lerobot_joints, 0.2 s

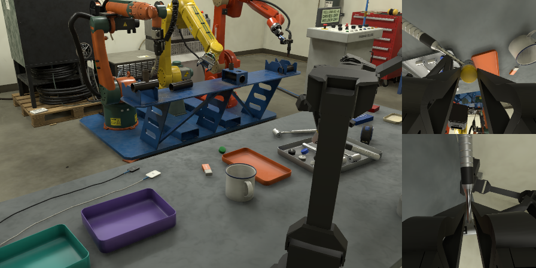R joints 55 25 92 84 56 -35, 233 68 173, -42 85 -33, -37 17 91, 7. L joints 70 -3 99 -15 66 41, 246 105 212, 34 -21 -92, 54 84 1, 24. Camera -165 997 582, 64 -66 -39, -72 -70 1
{"right_j1.pos": 54.8, "right_j2.pos": 24.8, "right_j3.pos": 92.1, "right_j4.pos": 84.0, "right_j5.pos": 56.5, "right_j6.pos": -35.1, "right_grip.pos": 11, "left_j1.pos": 69.9, "left_j2.pos": -2.8, "left_j3.pos": 98.9, "left_j4.pos": -15.5, "left_j5.pos": 65.8, "left_j6.pos": 40.9, "left_grip.pos": 36}

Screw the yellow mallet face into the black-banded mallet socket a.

{"right_j1.pos": 54.8, "right_j2.pos": 24.8, "right_j3.pos": 92.1, "right_j4.pos": 84.1, "right_j5.pos": 56.4, "right_j6.pos": -35.1, "right_grip.pos": 0, "left_j1.pos": 70.1, "left_j2.pos": -2.5, "left_j3.pos": 98.6, "left_j4.pos": -16.0, "left_j5.pos": 66.5, "left_j6.pos": 15.7, "left_grip.pos": 21}
